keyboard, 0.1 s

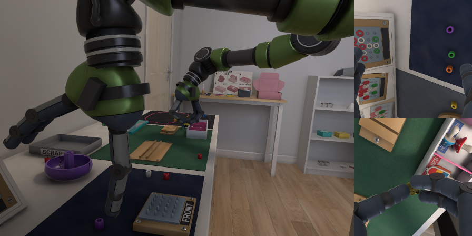R 40 185 858, 0 100 -1, 91 1 42, 5, tips 0 -12 129, 12 5 129, -12 14 131. L -133 128 291, -49 87 11, 85 50 -19, 126, tips 0 75 145, 12 -74 147, -12 -74 147. Base. Camera 233, 1 19 98, 100 -4 0

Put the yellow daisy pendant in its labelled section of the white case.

R> d7 f1 w21 e4 x5
